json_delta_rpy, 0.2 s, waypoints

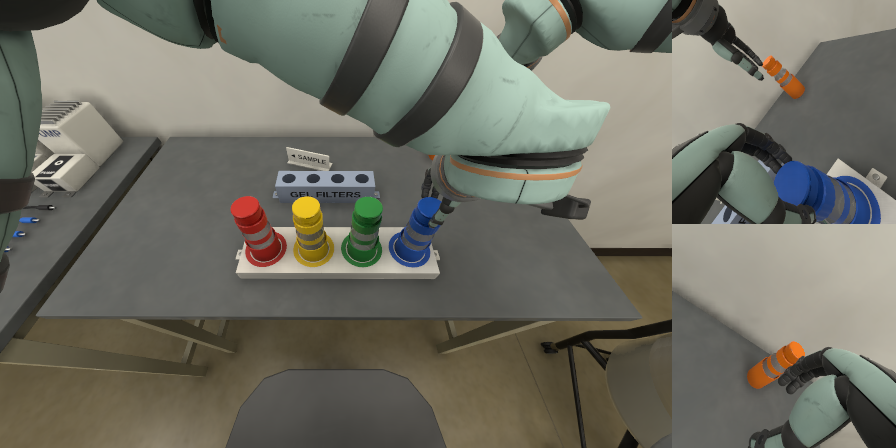R 594 -249 210, 0 0 -100, 94 -34 0, 53, tips 13 7 105, 18 72 105, 4 72 105. L 406 -157 166, 0 0 -100, -99 17 0, 45, tips 12 -10 104, 18 -67 105, 3 -67 105. Base. Head 0 43. Camera 174 -2 441, 59 0 -81, 0 -100 0

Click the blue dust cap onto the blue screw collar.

{"right": {"position": {"x": -0.1, "y": 0.1, "z": -0.2}, "grip": 0.66, "thumb": {"thumb_x": 0.0, "thumb_y": 0.3, "thumb_z": 0.0}, "index": {"index_x": 0.0, "index_y": -0.1, "index_z": -0.1}, "middle": {"middle_x": 0.1, "middle_y": -0.6, "middle_z": 0.0}}, "left": {"position": {"x": 0.0, "y": 0.0, "z": 0.1}, "grip": 0.67, "thumb": {"thumb_x": 1.0, "thumb_y": 4.0, "thumb_z": 0.0}, "index": {"index_x": 0.0, "index_y": -5.0, "index_z": 0.0}, "middle": {"middle_x": 0.0, "middle_y": -5.0, "middle_z": 0.0}}, "base": {"forward": 0.0, "left": -0.1, "turn_left": 0.0}}
